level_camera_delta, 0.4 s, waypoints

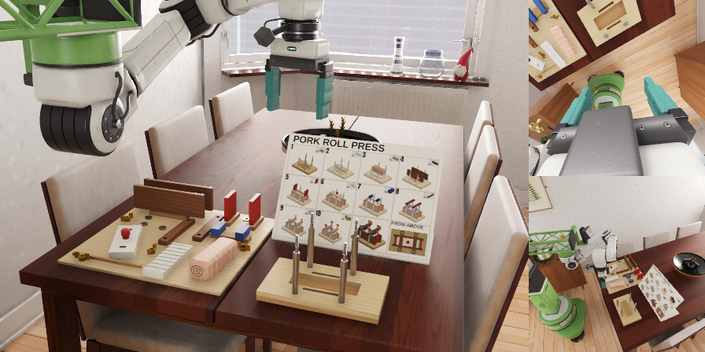R 64 232 1027, 0 100 0, 82 0 -58, 94. Base. Camera 694, 1 33 94, 100 -2 0

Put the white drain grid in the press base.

R500500500 B551522499
